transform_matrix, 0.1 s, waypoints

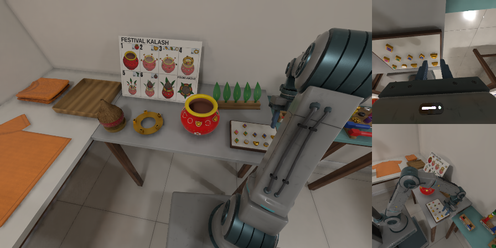R 417 -205 73, -43 5 -90, -10 -99 0, 31. Base. Camera 0 155 557, 64 4 -77, 6 -100 0
matrix: 0.899 -0.105 -0.426 0.417 -0.094 -0.994 0.047 -0.205 -0.428 -0.003 -0.904 0.073; gripper: 0.031
base: 0.000 0.000 0.000

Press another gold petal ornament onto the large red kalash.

matrix: 0.898 -0.105 -0.427 0.404 -0.093 -0.995 0.048 -0.204 -0.429 -0.003 -0.903 0.044
